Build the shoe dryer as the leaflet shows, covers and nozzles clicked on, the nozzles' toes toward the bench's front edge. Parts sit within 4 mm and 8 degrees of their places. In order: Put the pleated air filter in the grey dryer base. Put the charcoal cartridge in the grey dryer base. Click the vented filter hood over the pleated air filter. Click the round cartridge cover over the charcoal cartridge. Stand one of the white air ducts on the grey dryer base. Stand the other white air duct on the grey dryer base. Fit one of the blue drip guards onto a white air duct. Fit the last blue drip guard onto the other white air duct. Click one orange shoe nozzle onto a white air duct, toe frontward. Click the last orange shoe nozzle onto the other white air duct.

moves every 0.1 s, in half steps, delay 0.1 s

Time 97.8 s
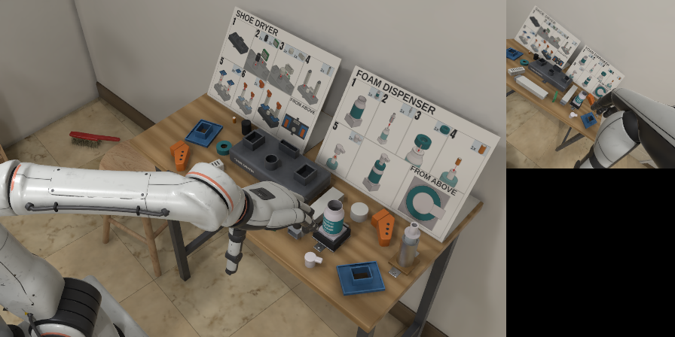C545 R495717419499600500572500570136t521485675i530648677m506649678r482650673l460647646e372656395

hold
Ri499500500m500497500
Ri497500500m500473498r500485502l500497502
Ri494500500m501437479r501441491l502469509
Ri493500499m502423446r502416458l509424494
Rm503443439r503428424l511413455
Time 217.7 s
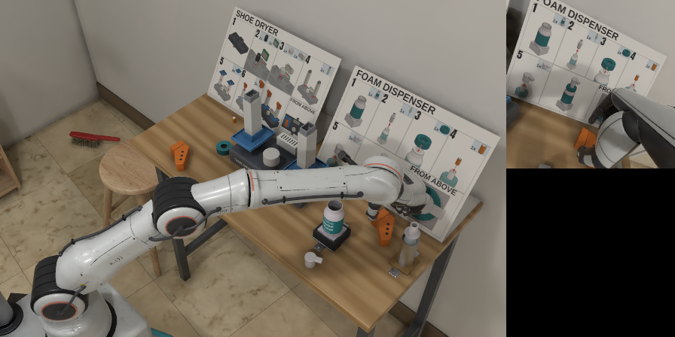C545 R572772484488598515580501559034t521528676i522605678m509562605r486557593l469555585e454708433

R496504499
R496510499502502498500
R496518499
R496522497500500498500
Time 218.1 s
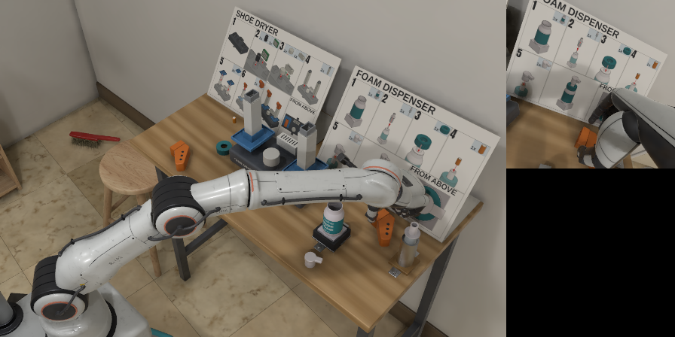C545 R572774484488598516581500559034t521528676i522605678m509562605r486557593l469555585e454707433

R496524499
R496522499
R498516500
R498510500
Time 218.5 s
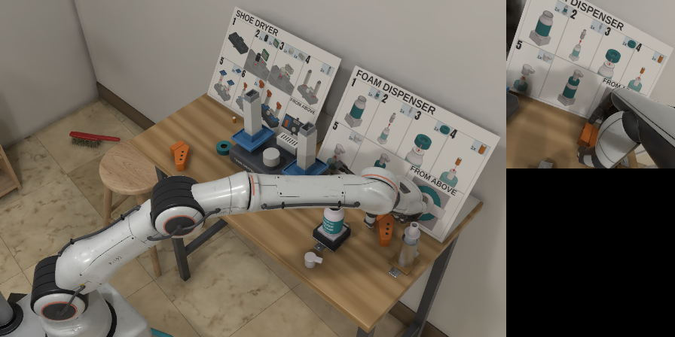C545 R572780484489598515581500559034t521528676i522605678m509562605r486557593l469555585e454707432

hold
hold
Ri500499500
Rt501506500i500493500
Rt501512500i500488500
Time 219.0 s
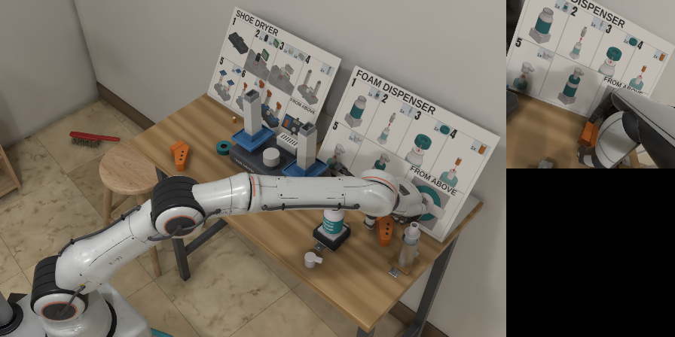C545 R572781484489598516581500559034t521528676i522604678m509562605r486557593l469555585e454707432

Rt500511500i500487500
Rt500510500i500494499
Rt500504499i501493498l501500499
Rt501515496i502482495m500500496r500500496l501501497
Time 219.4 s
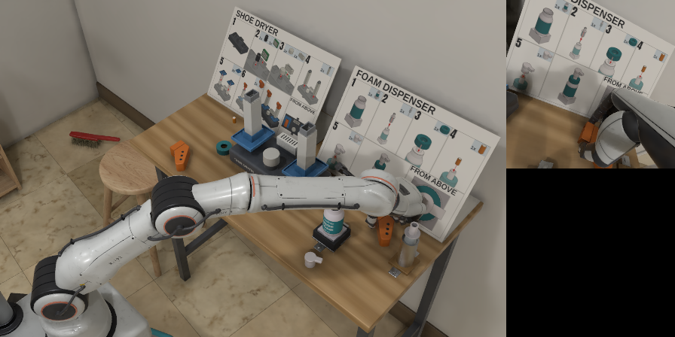C545 R572781484489598516581500559022t521536677i521596679m509562605r486557593l469555585e454707432

Rt502525492i504471491l501501496
Rt502529491i504471490m500500495r500500496l501501496
Rt503530491i505470490m500500495r500500496l501501496
Rr500500496
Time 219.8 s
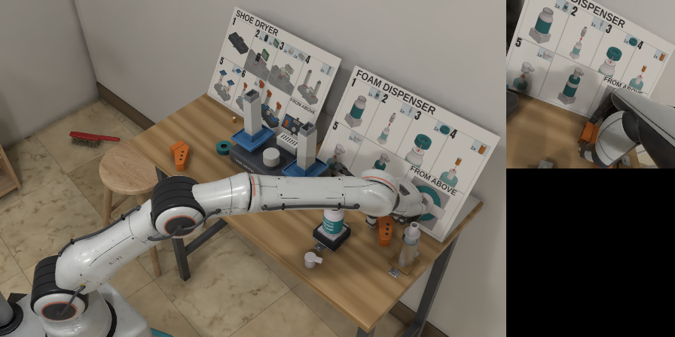C545 R572781484489598516581500559021t522536676i521594678m509562600r486557589l470556580e454707432

Rm500500496r500501496l501501497
Rm500500496r500501496l500501497
hold
Rm500500496r500501496l500501497
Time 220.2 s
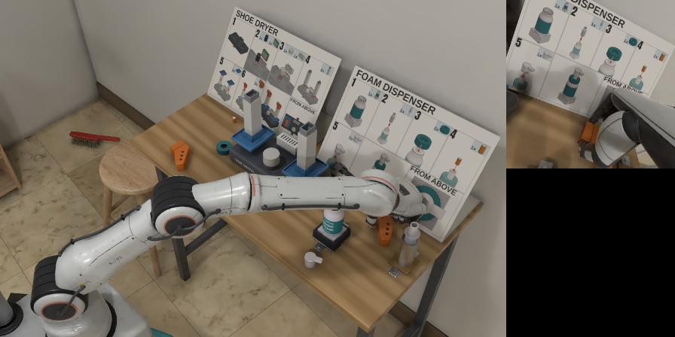C545 R572781484489598516581500559021t522536676i522594678m510562594r486558584l470558576e454707432

Rm500500496r500501496l500501497
R498496502
Rm500501497r499502498l500501498
hold
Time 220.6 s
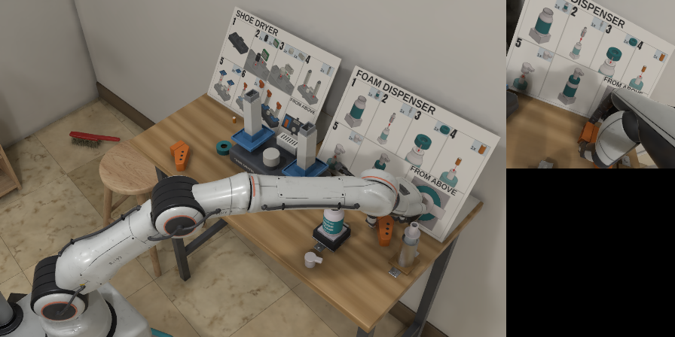C545 R572781484489598516581500559021t522536676i522594678m510562590r486559580l469559573e454707433

hold
R498490500
R496480501
R493462503497500495500
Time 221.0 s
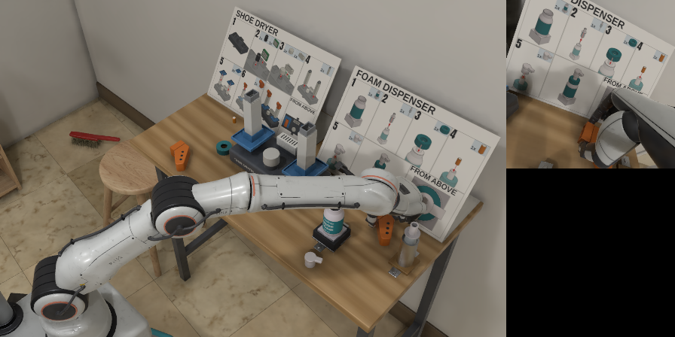C545 R572780484489598516581500559021t522536676i522594678m510563589r486560580l469559572e454707433

R489450506493500493500
R482440513486498488500
R473438518478498484500
R464434525475498480500
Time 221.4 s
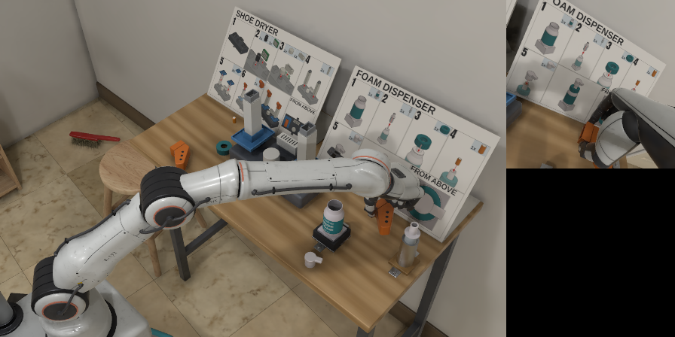C545 R570769486496600508580499560021t522536676i522594678m510563589r486560580l469559572e449702434

R462436526471496475500
R459440528469496475500
R457444530469496477500
R457444532469496477500
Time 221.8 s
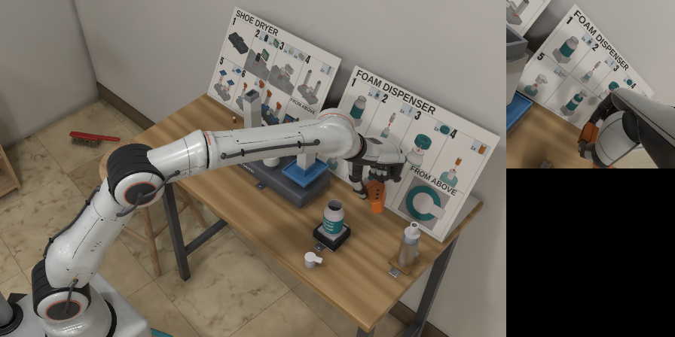C545 R563756490513598488579497561021t522536676i522594678m510563589r486560580l469559572e435690438

R457446532471498477500
R455450529471498477500
R453450529469496477500
R455450531469496477500
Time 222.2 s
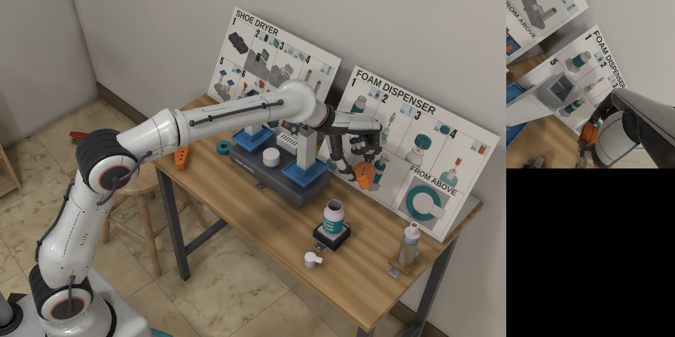C545 R553743496533588466577496564021t522537676i522594678m510563589r486560580l469559572e420682441

R455452531469496477500
R453456531469498477500
R453456531469498477500
R453458531469498477500
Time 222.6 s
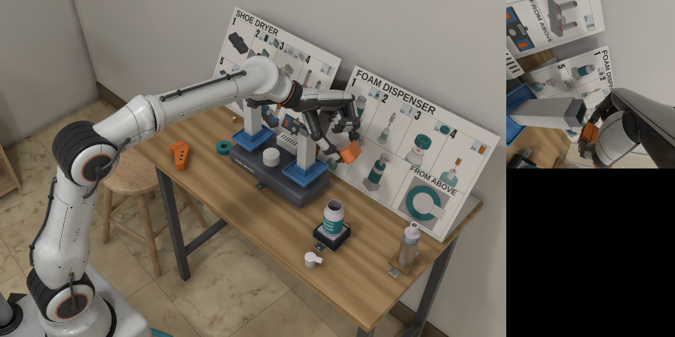C545 R545734502547574451575496566021t522537676i522594678m510563589r486560580l469559572e413679443

R453460531471498477500
R450462533469498477500
R448464532469498475500
R448470532469498475500
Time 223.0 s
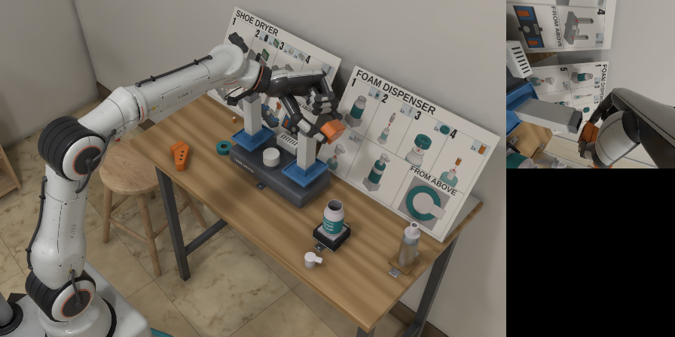C545 R534723509562549438572497569021t522537676i522594678m510563589r486560580l469559572e405678446

R449480531469498477500
R453494529473498480500
R458504526476500482500
R471508518482500487500
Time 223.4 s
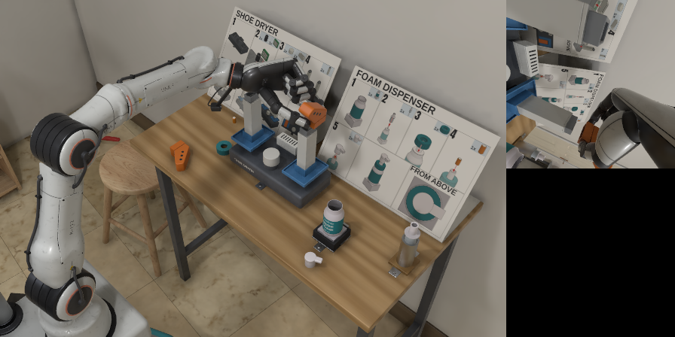C545 R525719515569528433570498571021t522537676i522594678m510563589r486560580l469559572e402678448

R482510509487500492500
hold
hold
hold
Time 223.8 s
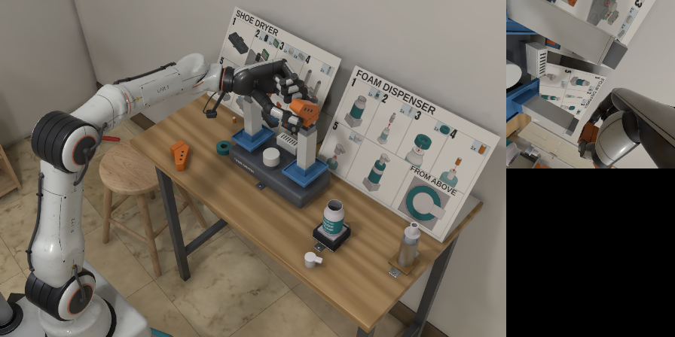C545 R522720517570519431570500571021t522537676i522594678m510563589r486560580l469559572e402678450

hold
hold
R501502496
hold
R501500496
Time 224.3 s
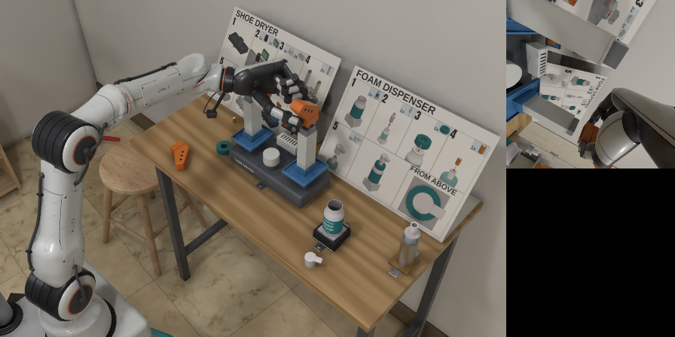C545 R522721517570519431570500571021t522537676i522594678m510563589r486560580l469559572e402678451

hold
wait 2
R498502498
R498508498500502500500
R500510498
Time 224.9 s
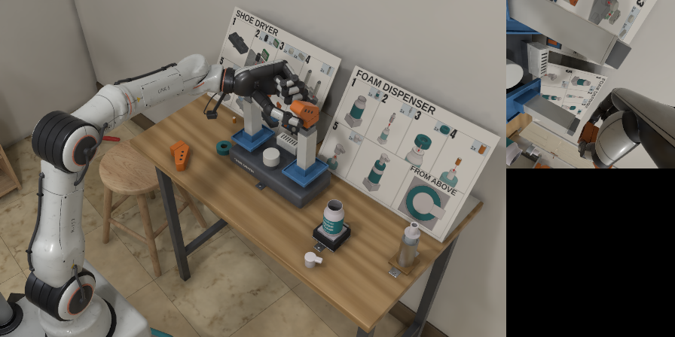C545 R522721516570519431570500571021t522537676i522594678m510563589r486560580l469559572e402678451

R500510498500502498500
R498508498
R498510498
R500508498
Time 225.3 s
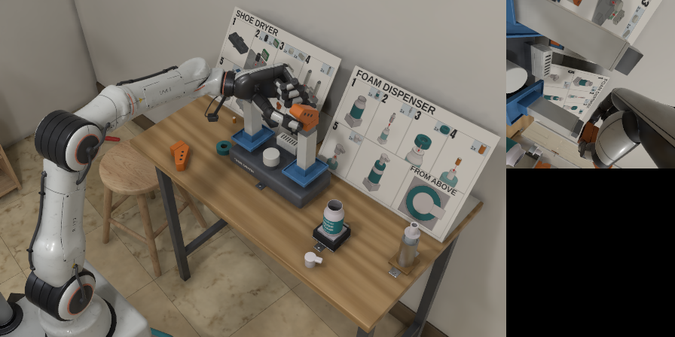C545 R522724517569519430571499570021t522537676i522594678m510563589r486560580l469559572e403679452

R500508498
R498508498
R498510498
R500510498
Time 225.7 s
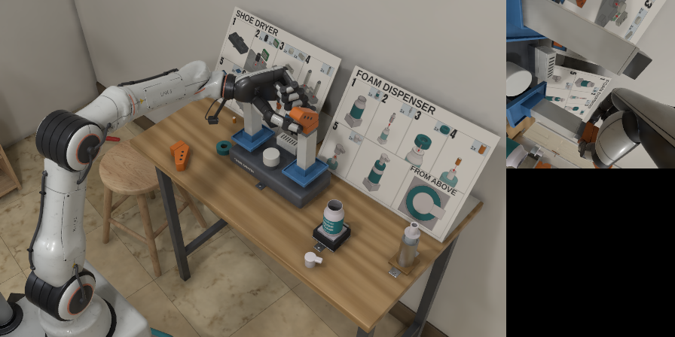C545 R522726516569518430571499570021t522537676i522594678m510563589r486560580l469559572e403679452

R500512498
R498514498t504530491i504471491r500501499
R498514498502500498500
R499514496
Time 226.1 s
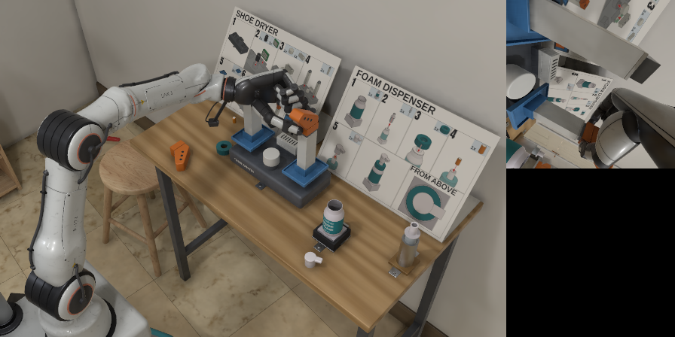C545 R522728517569518430571499570021t520537676i521594678m510563589r486561579l469559572e403680453

R501516496502500498500
R500518498502500498500
R501522496502500498500t508529491i505470490
R501524496502500498500
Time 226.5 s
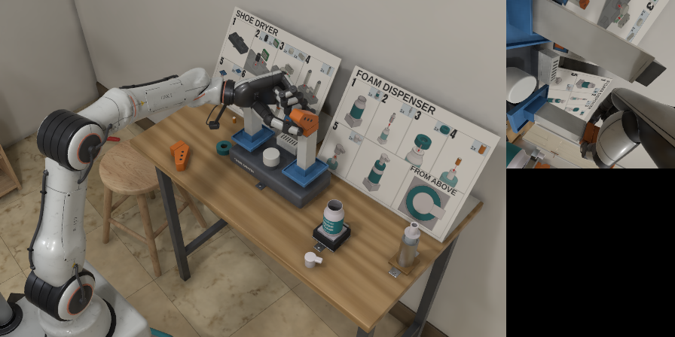C545 R522729517570518431571496571021t518537676i521595678m510563589r486561579l469559572e404680453

R501522496502500500500
R500526498502502500500t506528492i505469490
R502500498500500500500
R500498498500500502500
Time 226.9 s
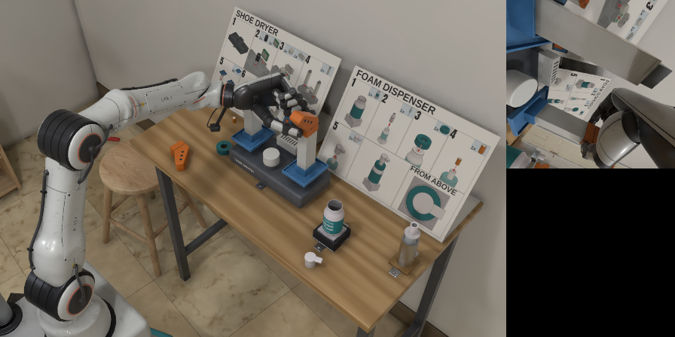C545 R522730517570517431571493570020t516537676i521595678m510563589r486561579l469559572e404680454

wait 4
R501504496
hold
hold
R500498498t505529492
hold
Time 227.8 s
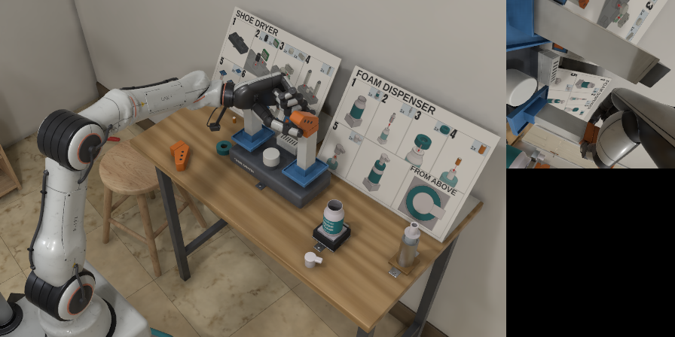C545 R522730517570518431571493571021t517537676i521594678m510563589r486561579l469559572e404680453

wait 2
Rt504525493i505474492
Rt502510498i502489498
Rt500499500i500501500
hold
Rt500499500i499502500
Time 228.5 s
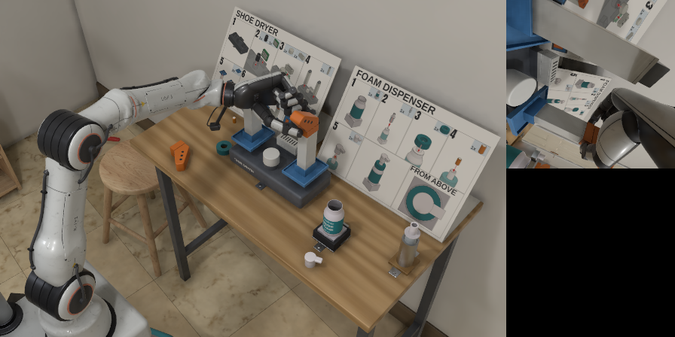C545 R522730517570518431571493570023t517535676i521596678m510563589r486561579l469559572e404680453

Rt500498500i500502500
Rt500496500i500504500
hold
Rt501498500m500500501r501500501l500500501
Rt502501500m500499508r501499502l499499502
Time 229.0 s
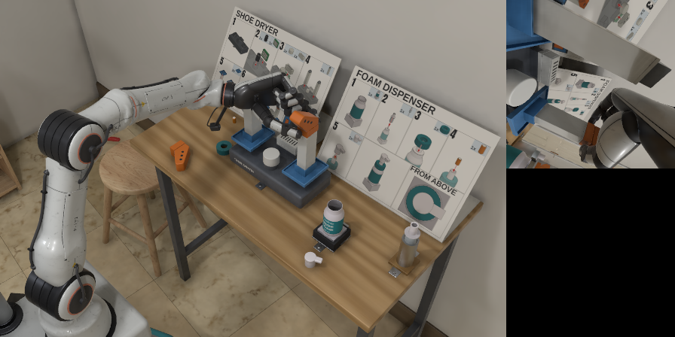C545 R522730517570518431571493570029t517531676i521600678m510563589r486561579l469559572e404680453

R498498498t503500501i500501500r501497509l500497508
R494500501t503497501i501504500m499500508r500498506l500498505
R489502506m499500504r499496507l502498507
R479498517500500502500i500503500m500500503r499497505l502499505
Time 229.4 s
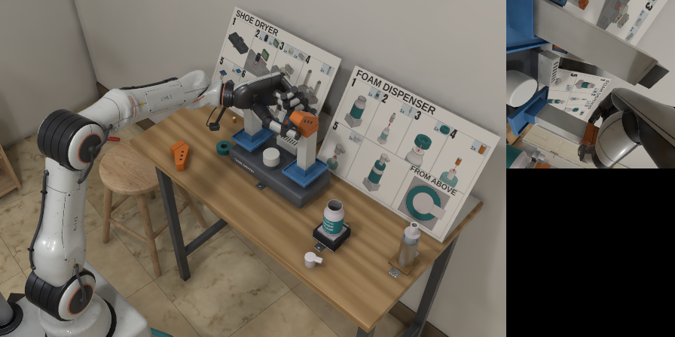C545 R522730517570518431571493570031t520530677i521603678m509563598r487558586l468557578e403680453

R470492526502500502500m500500503l501499505
R454488521505500505500m500499506r500500503
R442488509509500507500r500501502l500500502
R431488489514500514500m500500503
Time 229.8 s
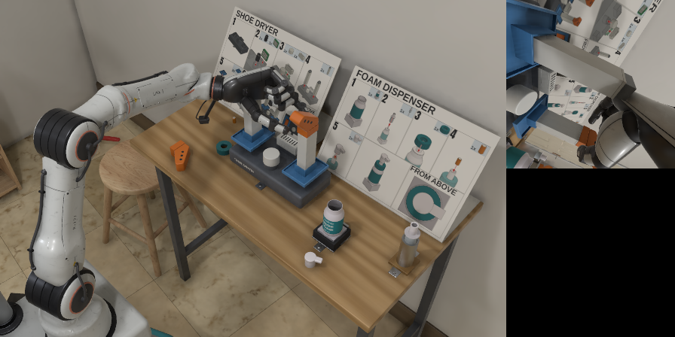C545 R513729522570521432571494571034t521529677i521605678m509562603r486556592l469556583e401680454

R421492472519500521500m500500502r500501502
R413496462524500526500
R409502462526500528500m500500501
R408506468526502528500
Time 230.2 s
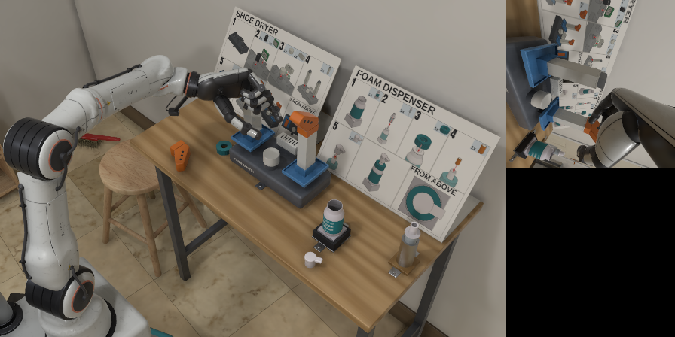C545 R495729517566542438570494571034t521528677i521605678m509561606r486557594l470556585e393674442

R407512473526502528500
R408516482526502528500
R406520490526500530500
R408526496526500530500
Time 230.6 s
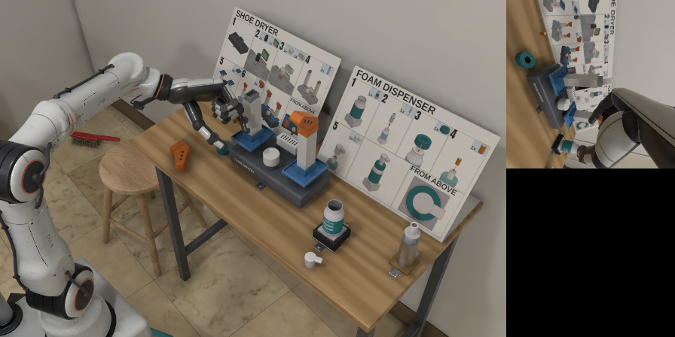C545 R474734512556565448571495570034t521528677i521605678m509561605r486557594l470556585e385671425

R411530502526502530500
R414534509526502530500
R417536515528500531500
R421540524528500531500
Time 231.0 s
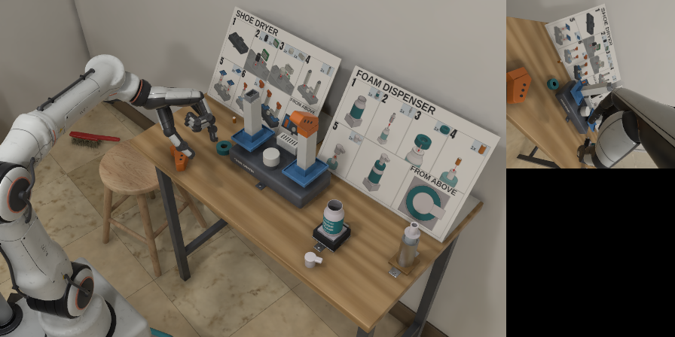C545 R452743515539585465571496570034t521528677i521605678m509561605r486557594l470556585e381672412

R424544531526500530500
R433546540526500530500
R440548547528500531500
R453552555528500529500
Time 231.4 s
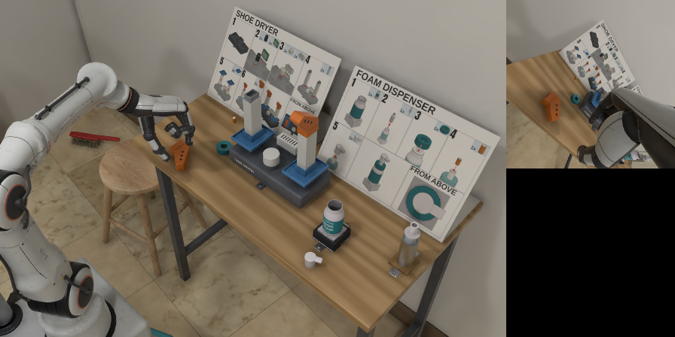C545 R437752523522595480572498570034t521528677i521605678m509561605r486557594l470556585e381672410

R466554564528498529500
R483550572528498531500
R501546575528500529500
R515540571528500527500
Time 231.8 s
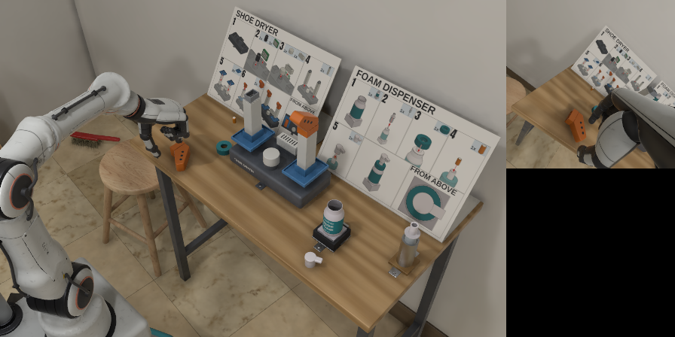C545 R429764539501600497571501571034t521528677i521605678m509561605r486557594l470556585e382671416

R523532562525500522500
R524520544520500515500
R520512527515500508500
R512504512510502504500
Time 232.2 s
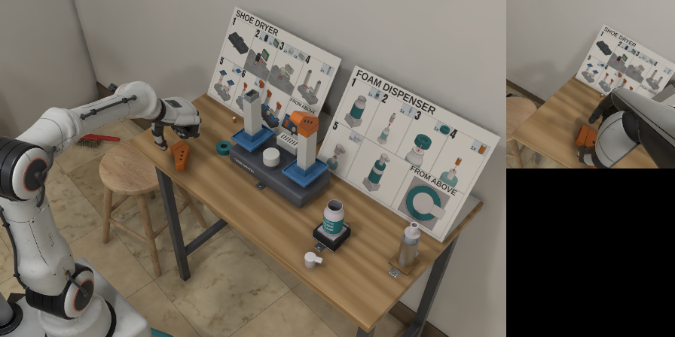C545 R432771552487598511570502571034t521528677i521605678m509561605r486557594l470556585e386671427

R506500503
hold
R502498498
hold
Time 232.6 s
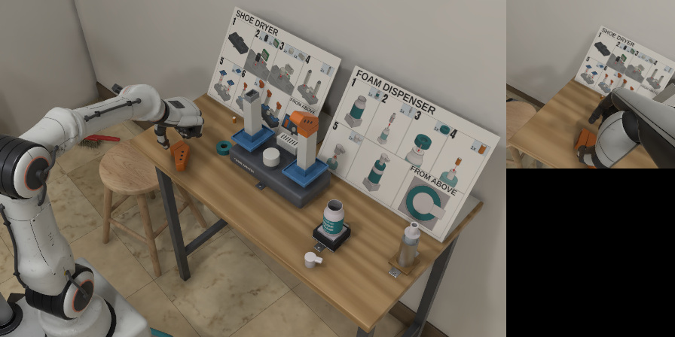C545 R433771553486598514571500571034t521528677i521605678m509561605r486557594l470556585e386672428

hold
hold
R502498500
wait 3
R501504496500498500500
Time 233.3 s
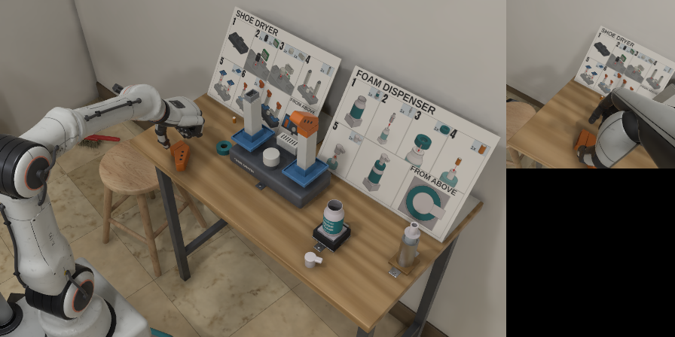C545 R433771554486598514571500571034t521528677i521605678m509561605r486557594l470556585e386672428

R501514494
R501526494
R501532494
R501532496
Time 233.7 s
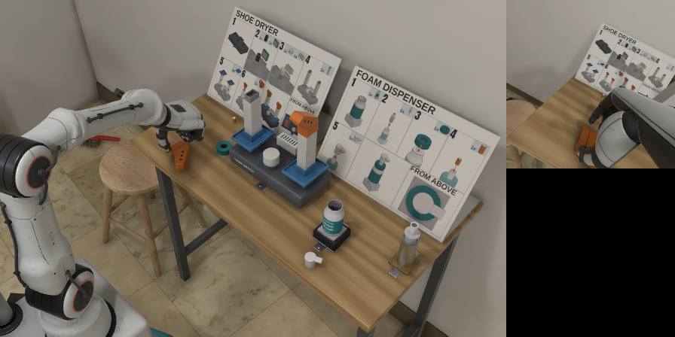C545 R433775553486598514570500571034t521528677i521605678m509561605r486557594l470556585e387672429

R500528498500500500500
R500520498
R500512498
hold
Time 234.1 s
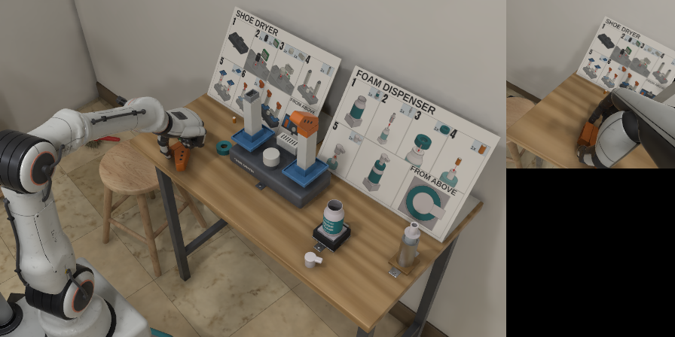C545 R433781553486598513570501571034t521528677i521605678m509561605r486557594l470556585e388672431

hold
hold
Rt500507500i500493500
Rt500513500i500487500
Rt500513500i500486500
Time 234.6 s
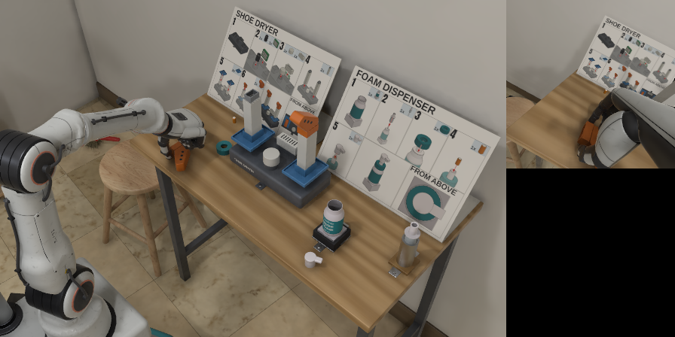C545 R433781553486598513570500571029t521532677i521602679m509561605r486557594l470556585e388672432

Rt501505499i501494499m500500499
Rt501514496i502485496m500500497r500501497l501500497
Rt503525492i504476492m500499495r500500496
Rt503529491i504473491m500500495r500500496l501501496
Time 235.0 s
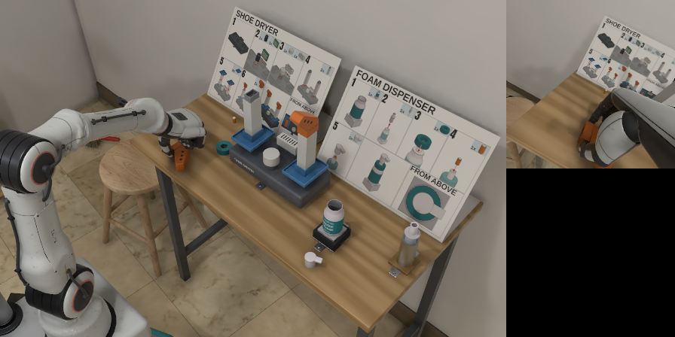C545 R433781553486598513570500571021t521537677i522596678m509561604r486557592l470556583e388672432

Rt503529491i504472491m500500495r500500496l501501496
Rm500500495r500500496
Rm500500496r500500496l500501497
Rm500500496r499501496l500501497
